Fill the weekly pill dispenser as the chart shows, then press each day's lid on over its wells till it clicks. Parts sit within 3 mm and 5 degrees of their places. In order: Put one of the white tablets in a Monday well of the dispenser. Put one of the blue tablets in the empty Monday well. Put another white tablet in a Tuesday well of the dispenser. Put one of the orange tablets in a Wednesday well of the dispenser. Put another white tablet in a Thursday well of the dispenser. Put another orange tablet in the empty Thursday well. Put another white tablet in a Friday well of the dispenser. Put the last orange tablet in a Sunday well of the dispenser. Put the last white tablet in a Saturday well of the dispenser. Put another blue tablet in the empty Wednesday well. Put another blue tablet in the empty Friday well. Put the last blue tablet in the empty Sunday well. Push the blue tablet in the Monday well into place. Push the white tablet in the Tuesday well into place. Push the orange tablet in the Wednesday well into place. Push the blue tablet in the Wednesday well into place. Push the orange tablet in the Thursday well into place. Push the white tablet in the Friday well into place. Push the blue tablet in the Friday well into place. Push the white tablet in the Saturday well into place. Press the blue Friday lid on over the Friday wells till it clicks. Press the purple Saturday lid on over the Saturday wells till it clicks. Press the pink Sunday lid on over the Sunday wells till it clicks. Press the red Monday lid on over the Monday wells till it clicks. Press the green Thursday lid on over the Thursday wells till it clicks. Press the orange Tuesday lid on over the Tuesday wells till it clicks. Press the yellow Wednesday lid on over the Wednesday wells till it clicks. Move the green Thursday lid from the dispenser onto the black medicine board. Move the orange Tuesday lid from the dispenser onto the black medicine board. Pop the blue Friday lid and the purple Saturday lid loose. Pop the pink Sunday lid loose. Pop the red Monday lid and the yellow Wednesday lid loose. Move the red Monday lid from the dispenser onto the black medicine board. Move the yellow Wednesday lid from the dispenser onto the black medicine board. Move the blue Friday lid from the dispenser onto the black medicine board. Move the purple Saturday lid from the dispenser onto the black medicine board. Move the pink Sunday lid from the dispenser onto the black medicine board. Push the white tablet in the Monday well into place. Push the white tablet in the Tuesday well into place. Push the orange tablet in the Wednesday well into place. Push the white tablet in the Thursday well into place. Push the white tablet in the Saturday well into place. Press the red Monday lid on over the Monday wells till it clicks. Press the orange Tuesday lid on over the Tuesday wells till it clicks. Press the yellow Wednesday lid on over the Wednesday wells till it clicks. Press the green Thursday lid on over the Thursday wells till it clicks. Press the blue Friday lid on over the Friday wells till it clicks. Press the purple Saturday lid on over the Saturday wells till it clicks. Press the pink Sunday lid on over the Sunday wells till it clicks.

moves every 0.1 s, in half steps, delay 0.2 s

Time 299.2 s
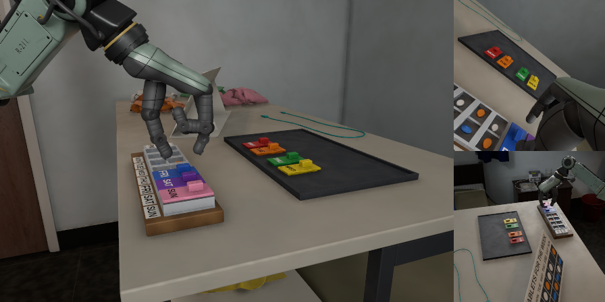C517 R480539380500600500595500532019t519530648i520582650m508552590r487548579e383510405

R500520500
R500510500500500500500
R500504500
hold
hold
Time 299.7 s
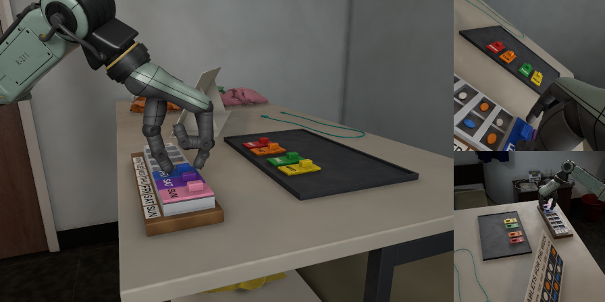C517 R480543380500600500595500532019t519530648i520582650m508552590r487548579e382510406

Rt500502500i500498500
Rt500504500i500496500
hold
Rt500504500i500496500
Rt500504500i500496500
Rt500504500i500496500
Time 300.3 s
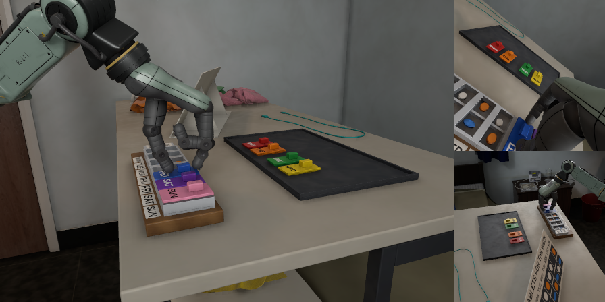C517 R480543379500600500595500532014t520532648i521579650m508552590r487548579e382510406

Rt500504500i500501500
Rt500505500
Rt500505500
Rt500505500
Rt500506500
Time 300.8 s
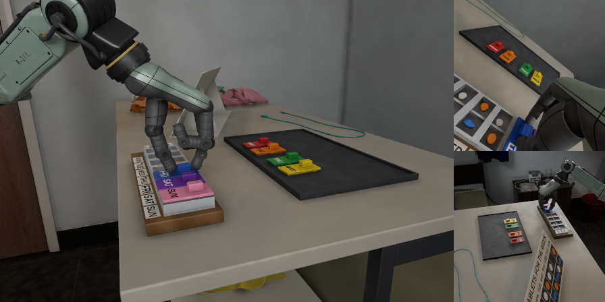C517 R480543379500600500595500532010t520537649i521579650m508553590r487548579e382510406

Rt500504498i500497499
Rt501510497i501491498m500500497r500501498
Rt501515495i502486496m500499496r500500496
R501502502t501515495i502487496
Ri502488497m500500496r500500497
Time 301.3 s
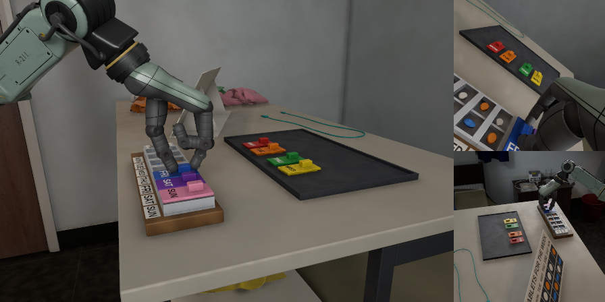C517 R480543379500600500595500532006t520539648i521575649m508552587r487549577e382510406

R501496502m500500496r500500497
R501484502m500500496r500500497
R511468501m500500496r500501497
R525458503t502514496m500500496r500501497
R549458508
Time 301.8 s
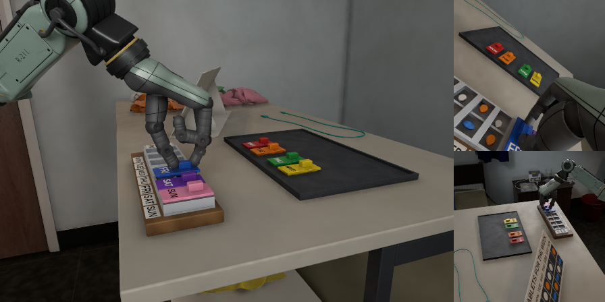C517 R481539380500600500595500532005t519540648i521576650m508552582r487549572e383510405

R577468511m500500497r500501497
R595484512
R601498513m500501498r500501498
R601506513
R599514514m500502498r500501499
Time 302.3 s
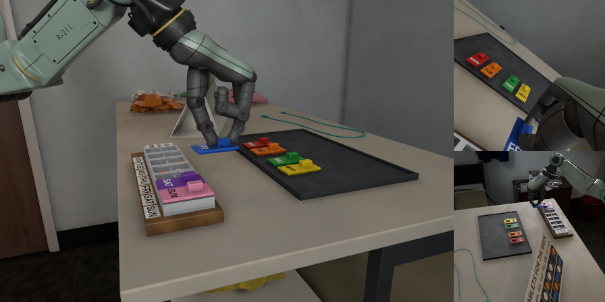C517 R502533382499600500595501532005t519540648i521576650m508553577r486550569e401505399

R599520514
R599526514
R594530513
R583530512
R565528508
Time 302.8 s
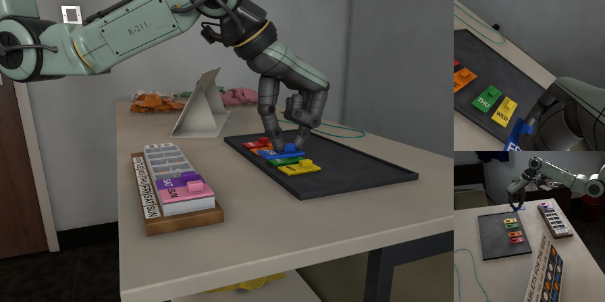C517 R529539386498600501595501532006t519540648i521576650m508555575r486551568e422495396

R545524506
R525516503
R508508501
R502502499
R499500498499500498500
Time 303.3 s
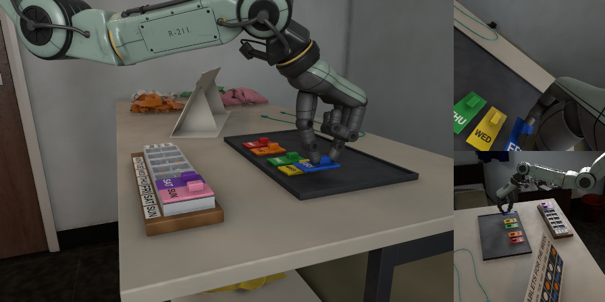C517 R541544388499600500595501532006t519540648i521576650m508555575r486551568e431489396

hold
R500508500
R500522500
R500526500
R502520499499500498500
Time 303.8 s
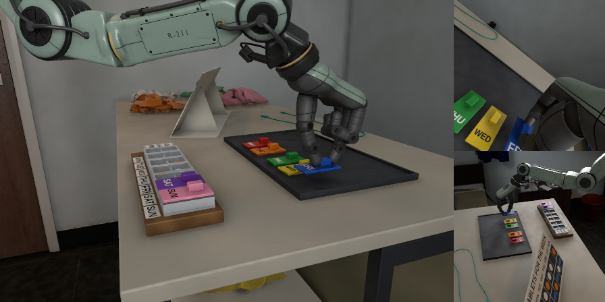C517 R540547387500600500595500532006t519540648i521576650m508555575r486551568e431489396

R502512499
R498508501
hold
R500500500
hold
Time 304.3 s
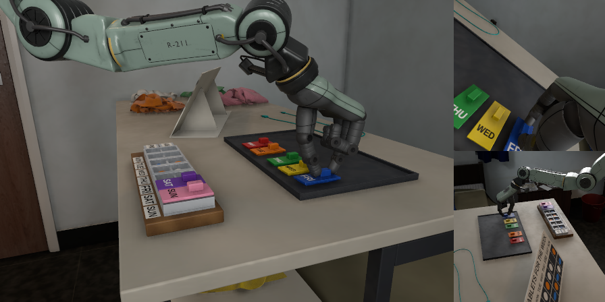C517 R541549387501600499595500532006t519540648i521576650m508555575r486551568e430489396

hold
Rt502510497i501490497
R500500500t500503499i500497499
Rt500499500i500501500
hold
Ri500501500
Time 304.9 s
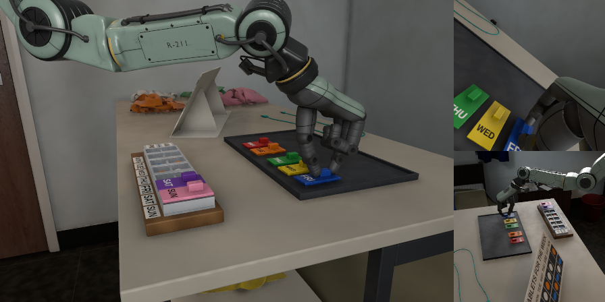C517 R541550387501600499595500532007t520539648i521576650m508555575r486551568e430489396

Rt500499500i500501500
Rt500497500i500503500
Rt500492500i499506500m500499504r500499503
Ri499505500m500499507r500498507
Ri499502500m500500507r500497508
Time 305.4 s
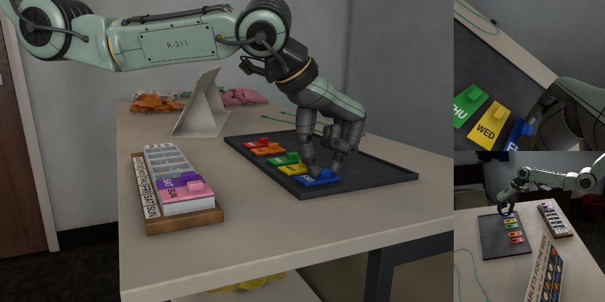C517 R541550387501600499595500532012t519536648i521579650m508555575r486551568e430489396

Rm500500507r500498508
Rm500500503
Rm500500503r500500503
R500488500m500500503
R496476498
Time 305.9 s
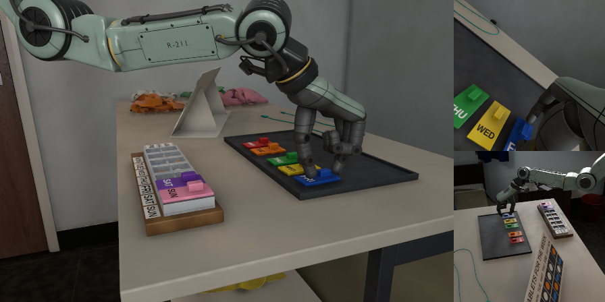C517 R541550387501600499595500532019t519530648i520583650m508553585r487548578e430489396

R478470494m500500502r500500501
R457470488m500500502
R434470480
R418470475501500502500m500499502
R411474473
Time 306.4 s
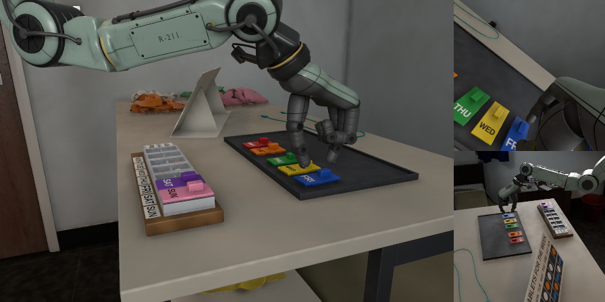C517 R534543385501600499595499532019t519530648i520583650m508553588r487548580e423495396

R409476472
R408480470
R407482471
R405486472
R408490473
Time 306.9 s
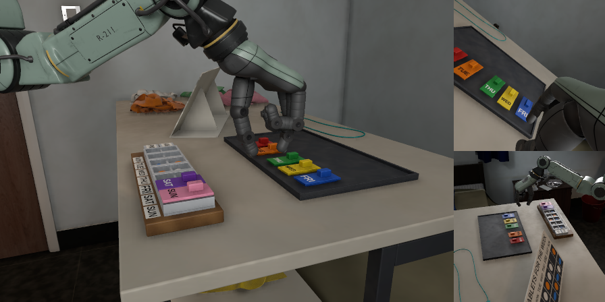C517 R507535377501600500595499531018t519530648i520583650m508552590r487548580e404504397

R416496474
R429502477
R446508483
R464510490
R481508495
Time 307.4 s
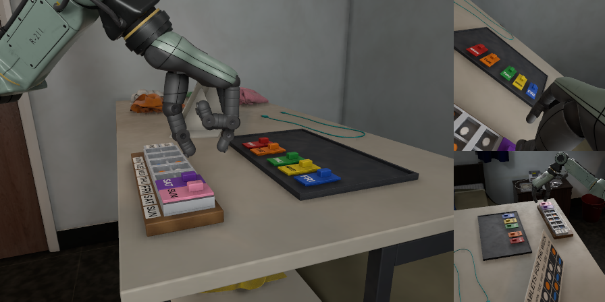C517 R486534371501600500595499532018t519530648i520583650m508552590r487548580e391508399

hold
hold
hold
R502516496501500502500
R504530495
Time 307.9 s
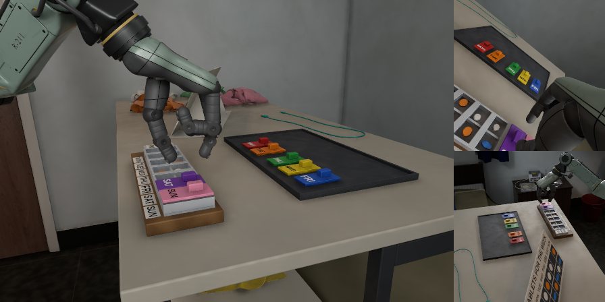C517 R484535370500600500595500532018t519530648i520583650m508552590r487548580e389509400

R502532496
R500528500
R498518501
R498510501
R500506500
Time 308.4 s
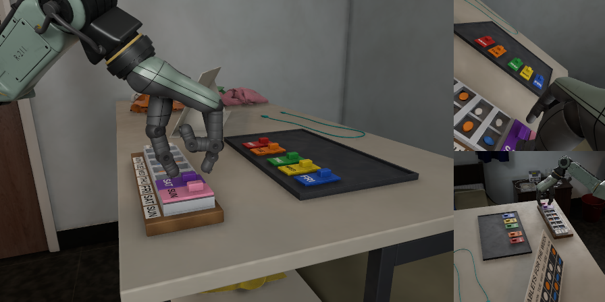C517 R484542370499600501595500532018t519530648i520583650m508552590r487548580e388509400

hold
hold
Rt500502500i500497500
Rt500503500i500496500
Ri500496500
Rt500503500i500496500
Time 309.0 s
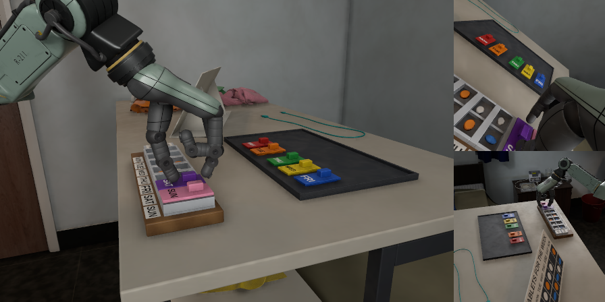C517 R484543370500600500595500532017t519531648i520582650m508552590r487548580e388509400

Rt500504500i500496500
Ri501495500
Rt500505500i501495500
Rt500505500i500501500
R500502500t500505500i500501500
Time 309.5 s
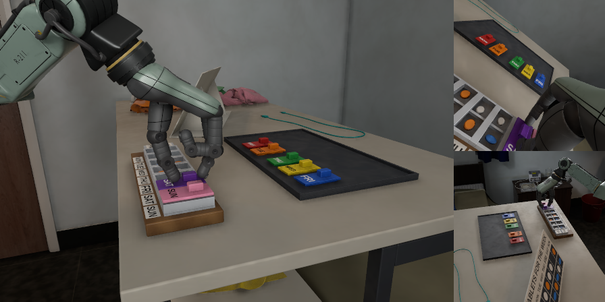C517 R484543369500600500595500532012t519533649i521577650m508552590r487548580e388509400

Rt500506500
Rt500506500
Rt500507500
Rt500504499i500496499
Rt501510497i501491498m500500498r500501498
Rt501515495i502485496m500499496r500500496
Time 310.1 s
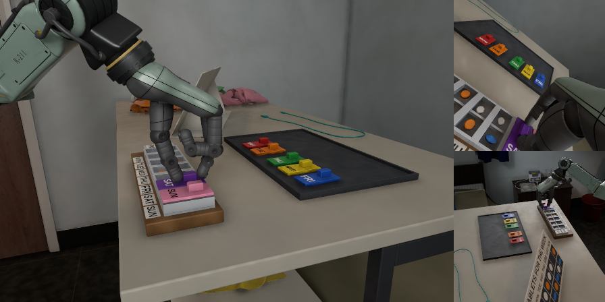C517 R484543369499600500595501532008t519537650i521576650m508552590r487548580e388509400

Rt501517494i502485495
R501496502t501518495m500500496r500500496
R501486502t501517495i502486496m500500496r500500497
R513476507t502517495m500500496r500500497
R532476518m500500496r500501497
R555482531
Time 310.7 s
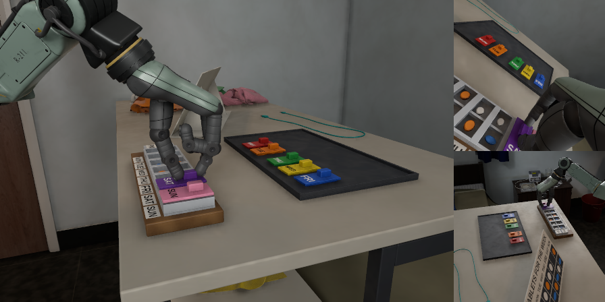C517 R484541370500600500595500532005t519539649i521574650m508552583r487548574e389509400

R573488542m500500496r500501497
R582492547
R585496551m500501497r500501497
R585500551
R585502551
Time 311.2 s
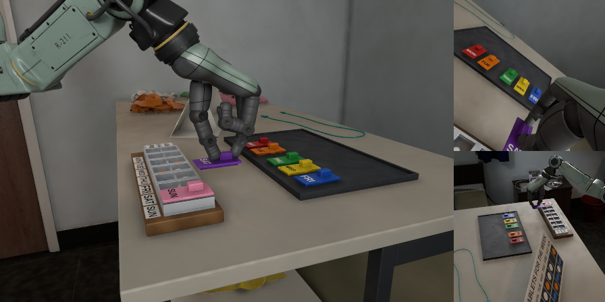C517 R505537381499600500595501532005t519539649i521575650m509552578r486550569e402505399

R586504549m500501499r500501499
R586504549
R586506549
R585508551
R585508551
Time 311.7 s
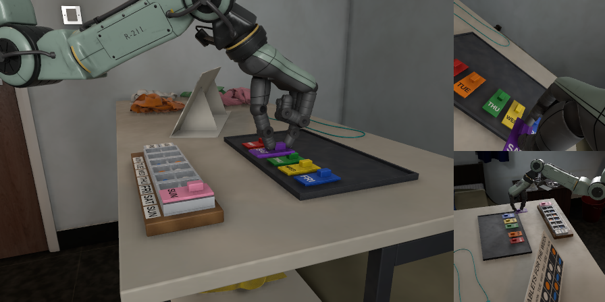C517 R526538394499600500595501532006t519539649i521575650m509554576r486551568e420497400

R585512548
R580514544
R570514542
R557514534
R541514524
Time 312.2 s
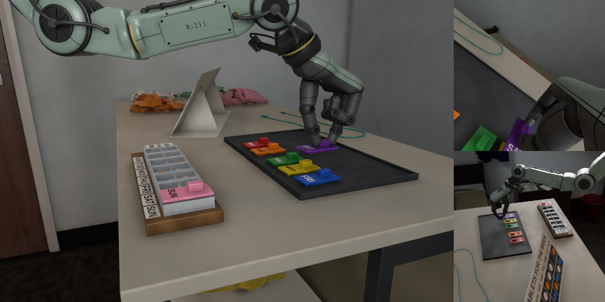C517 R549541407498600500595501532006t519539649i521575650m509554576r486551568e439483404

R524512512
hold
hold
hold
R500500500
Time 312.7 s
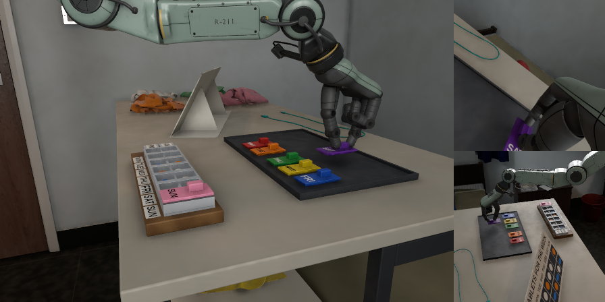C517 R557544411499600500595501532006t519539649i521575650m509554576r486551568e445477405

R502508499499500498500
R502520499
R500524500
R500520500
R500512500
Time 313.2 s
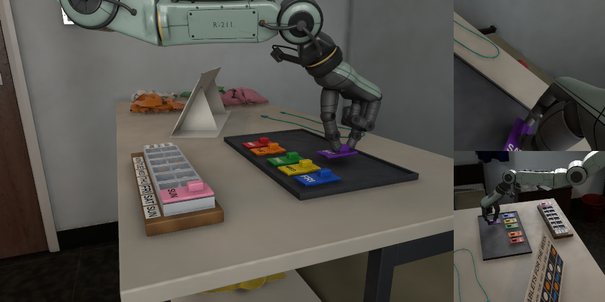C517 R557547411500600500595500532006t519539649i521575650m509554576r486551568e445477405

R500506500
R500504500
hold
hold
Rt501508498i501492498
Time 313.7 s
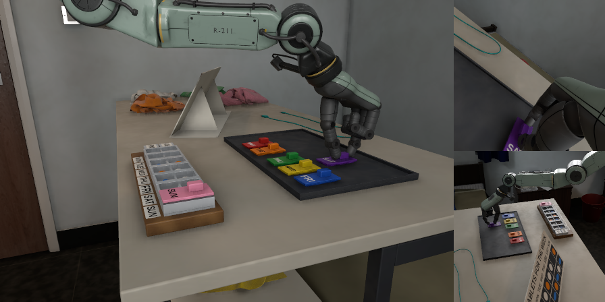C517 R557550411500600500595500532006t519539649i521575650m509554576r486551568e446476405

Rt500499500i500499500
Ri500501500
hold
Rt500500499i500501500
Rt500499500i500501500
Rt500495500i499505500m500500501r500500501
Rt501491500i499509500m500501504r500498505
Rt501493500m500500506r500499506
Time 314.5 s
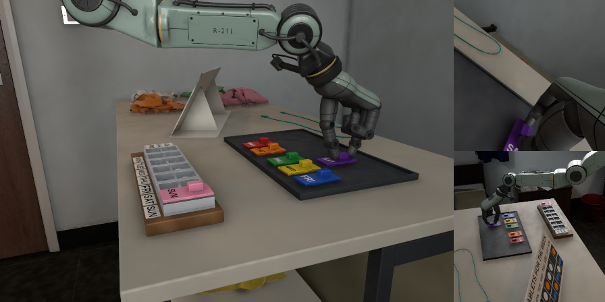C517 R557550411500600500595500532010t519536649i521576650m509554576r486551568e446476405

Rt501495500i500502500m499499509r500499506
Rm499498509r500499506
Rt500498500m500498505r500499506
Rt500499500m500500503r500499504
Rm500501502
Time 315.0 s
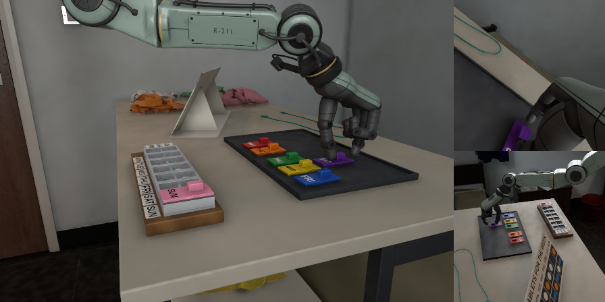C517 R557550411500600500595500532020t520529649i520583650m508552587r487549576e446476405

R500494500
R500484500m500500501
R491470495t500501500
R478456484
R461454472
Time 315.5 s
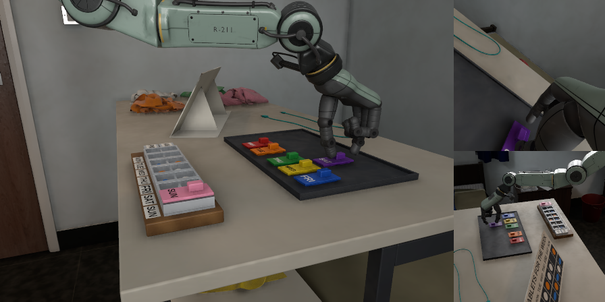C517 R557546411500600500595500532020t520528649i520583650m508552589r487549579e444478405

R445460459t500501500
R436466451r500500501
R427472445
R421478440
R415482437
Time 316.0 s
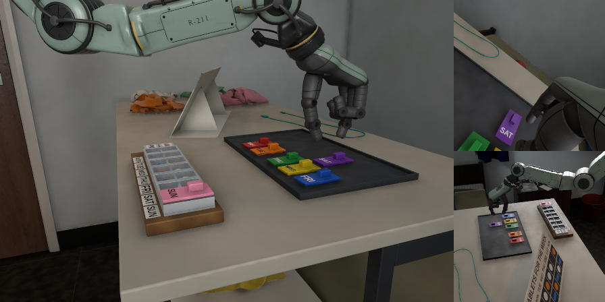C517 R544536401501600500595499532019t520530649i520583650m508552589r487548580e430490401

R415486437
R415490437
R414494435
R414498435
R414500435
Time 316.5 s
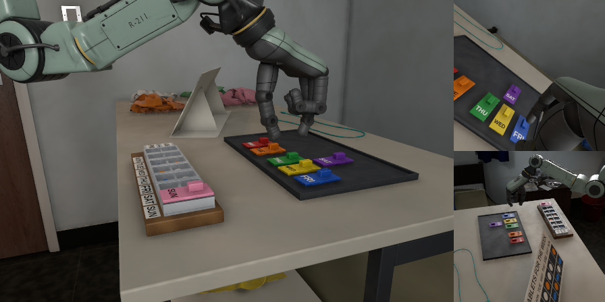C517 R520532384501600500595499532019t520530649i520583650m508552589r487549580e413500397

R415502437
R416506438
R422512442
R432514449
R451514462
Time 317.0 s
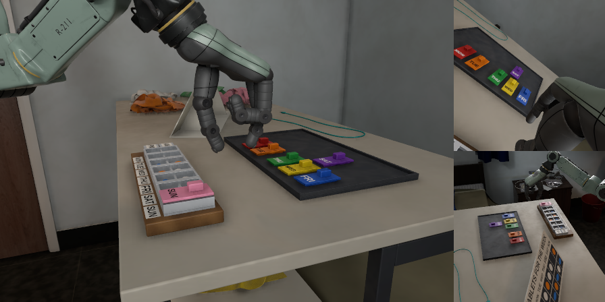C517 R497532368501600500595499532019t520530649i520583650m508552589r487549580e399505394

R466514476
R483508488
hold
hold
R502504499
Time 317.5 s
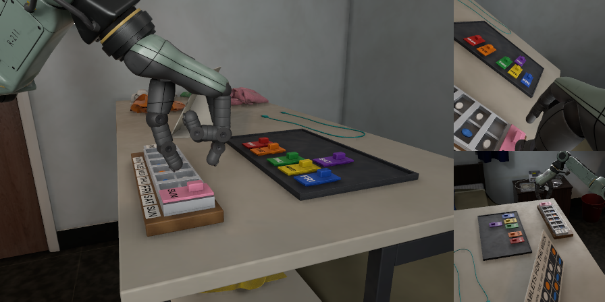C517 R487535360501600500595499532019t520530649i520583650m508552589r487549580e394506394

R502518499501500502500
R502530496
R500532497
R500528500
R500520500
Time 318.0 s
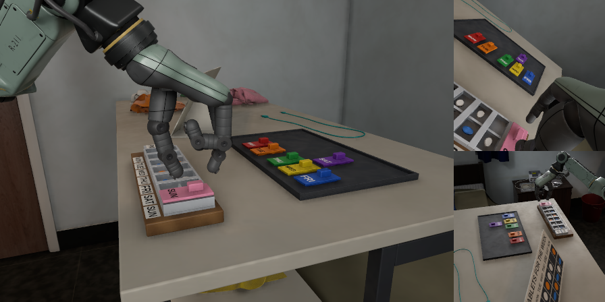C517 R487540360500600501595500532019t520530649i520583650m508552589r487549580e394507394

R500512500
hold
hold
Rt499503500i500496500
Rt499504500i500494500
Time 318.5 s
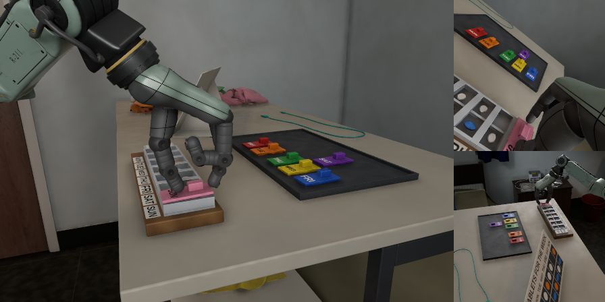C517 R487543360500600500595500532019t520530648i520583650m508552589r487549580e393507395

Ri500494500
Rt500505500i501494500
Rt500505500i501494500
Rt500506500i500499500
Rt500507499i500499499
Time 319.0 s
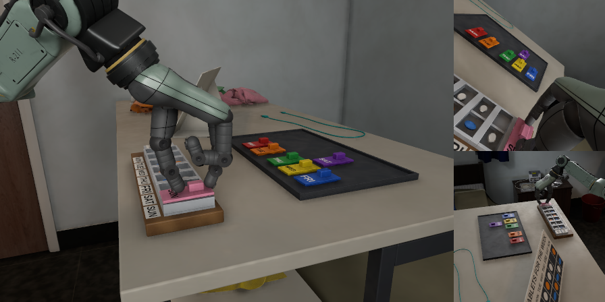C517 R487543360499600500595500532014t520532649i521577651m508552589r487549580e393507395

Rt500507499
R501504502500500500500t500507499
hold
Rt500501500
Rt500506498i501492498m500500499r500500498
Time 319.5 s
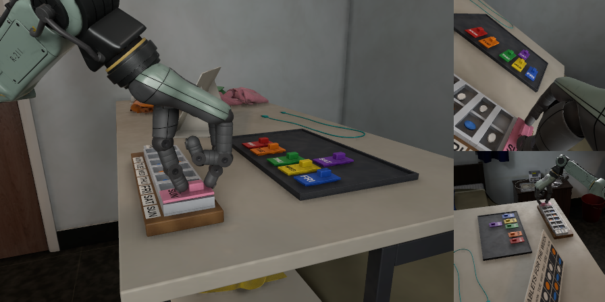C517 R487543360499600500595501532010t520536649i521578650m508552589r487549580e394507395

Rt501512496i502487496m500500496r500500496
R500504500t501516495i502483495
R500498500m500500496r500500496
R500486500m500500496r500500497
R511476511m500500496r500500497
R529472531m500500496r500501497
R548474552
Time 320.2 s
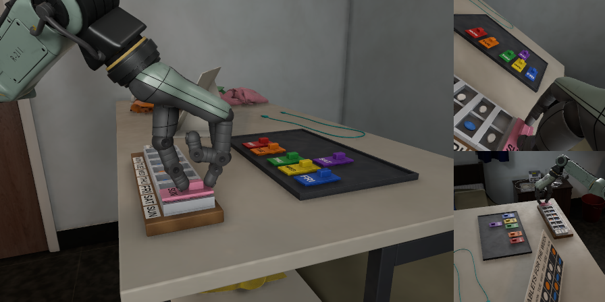C517 R488541360499600500595501532008t520537648i520577650m508553583r487549574e394506395

R564476566m500500496r500501497
R575482573
R577486577m500500497r500501497
R577488577m500501498
R576490578
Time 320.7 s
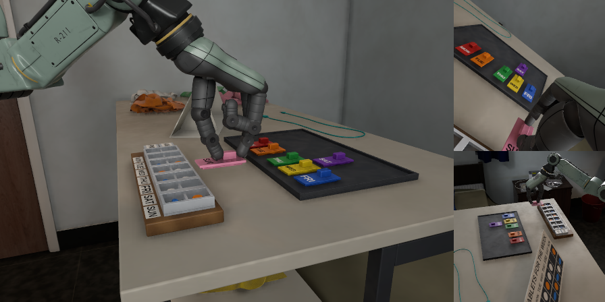C517 R504535376499600500595501532008t520538648i520577650m508553578r486550570e405504397

R576494578m500501499r500501499
R577498577
R577500577
R576504578
R576508578
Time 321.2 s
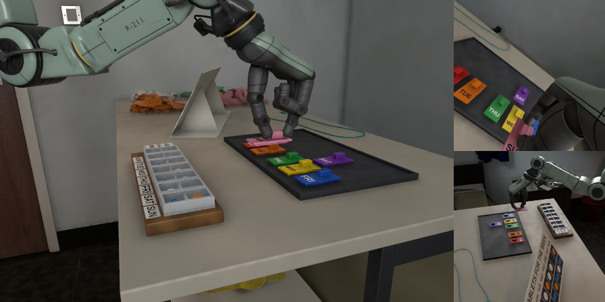C517 R525533397498600500595501532009t521538648i520577650m508554576r486551568e420497402

R576514575
R572522570
R565530564
R551534549
R533534533499500496500
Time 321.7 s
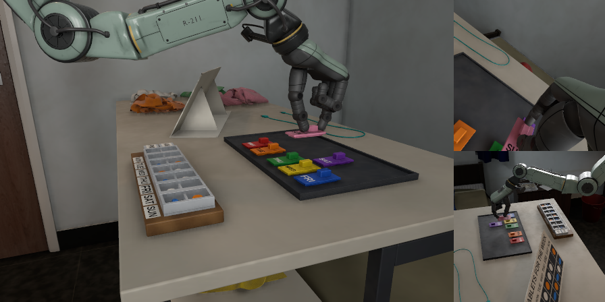C517 R547538420498600500595502532009t521538648i520577650m508554576r486551568e435487410

R518526516
R506512505
hold
hold
hold
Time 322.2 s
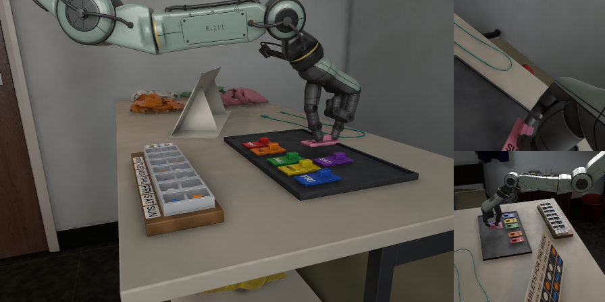C517 R552544425500600500595500532009t521538648i520577650m508554576r486551568e439483412

hold
R500514497
R500526497
R499526498
R500516500
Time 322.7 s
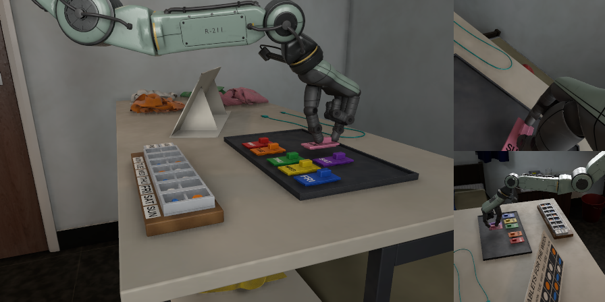C517 R552547424500600500595500532009t521538648i520577650m508554576r486551568e440483412

R500510500
R500504500
hold
R500500500
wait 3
Rt500510498i502489497m500500502r500499502
